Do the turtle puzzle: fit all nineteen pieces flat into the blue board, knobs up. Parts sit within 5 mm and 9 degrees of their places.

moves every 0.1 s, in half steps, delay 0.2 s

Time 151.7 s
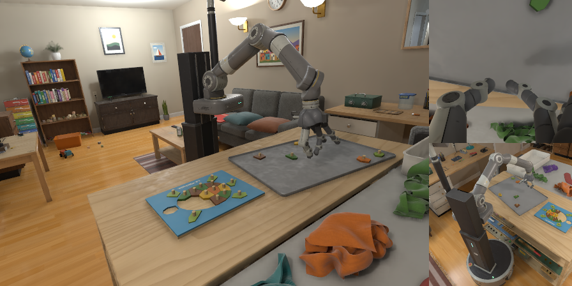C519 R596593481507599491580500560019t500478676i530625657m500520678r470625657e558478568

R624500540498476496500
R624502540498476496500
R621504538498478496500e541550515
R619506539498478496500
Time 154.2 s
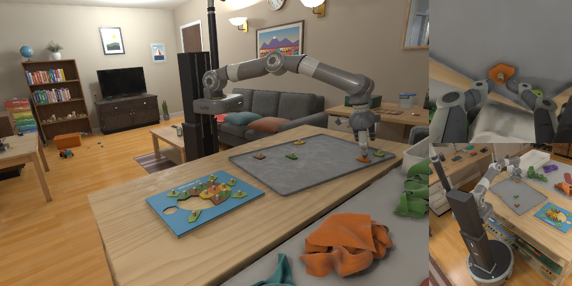C519 R656606500515599492551499586019t500478676i530625657m500520678r470625657e578510572

R500510500t500504500i500500499m500496500
Rt500504500i500501499m500498501r500501499
R500500500t500504501m500496501
Rt500504500m500496500
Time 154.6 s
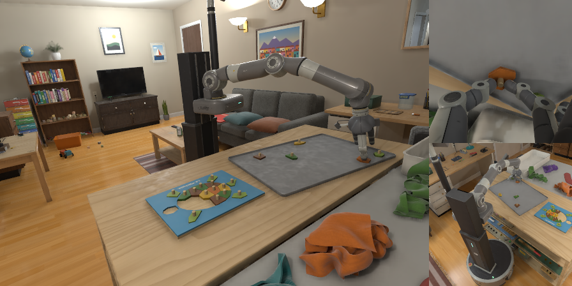C519 R656609500515599492551499586012t500481675i530624657m500516678r470621660e578512571

Rt500501500m500499500
Rt500503498i500497502m500494497r500501499
R500500500t500507497i500493506m500488495r500497502
R500488500t500509496i500493506m500486493r500493506
R498472498500502500500i500492506m500487494r500492506
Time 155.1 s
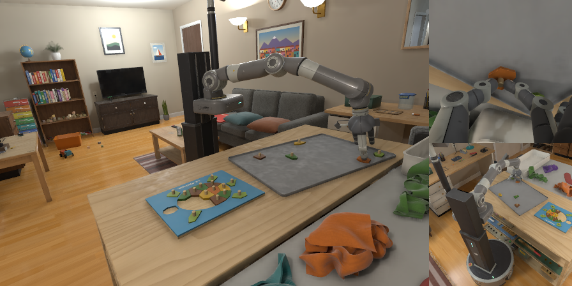C519 R656609500515599492551499586008t500483676i530623658m500515678r470621660e578512571

R481460493500506500500i500492506m500486495r500494504
R461454487500510500500t500509497i500492505r500495503
R430458478500518500500i500492505r500493504
R403468468500526500500i500492505r500492505e475420512
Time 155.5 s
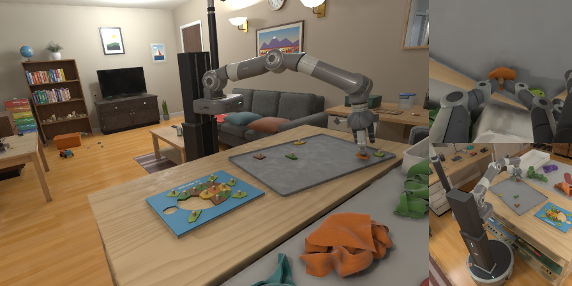C519 R654603499515598491554499584007t500484675i530613666m500514678r470611668e577508572

R387478463500530500500i500492505m500486494r500492505
R381486461500532502500i500492505r500493504
R378494460502534502500i500491504r500496502
R378498458502534502500i500492504
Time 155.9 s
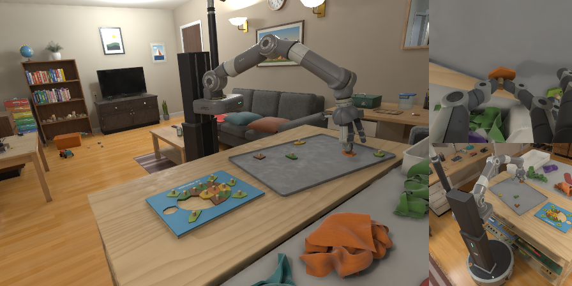C519 R632596492514598488569499572007t500484676i530604672m500514678r470602673e571490574

R378500460500532502500r500498501e471470490
R381500461500532500500e473474490
R380500459500532502500
R378500458500532502500
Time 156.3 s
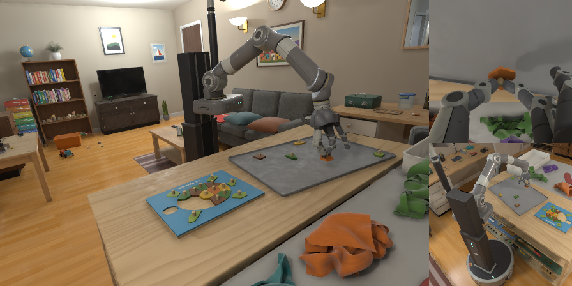C519 R605596483510598485585499552007t500484676i530595676m500514678r470599675e564480572

R378500460500532502500
R380498459500534502500
R380498459500534500500e472498476
R380502459500532500500e472502474
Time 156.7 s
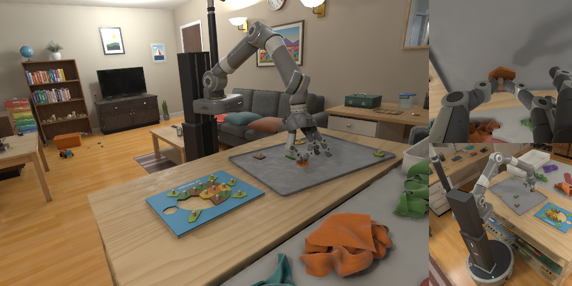C519 R577596474506598483596499529007t500484676i530594676m500514678r470598675e556476568

R380500459500532502500e470504470
R378500460500532502500e467508467
R378500460500532500500e465512465
R378500458500532500500e463516465
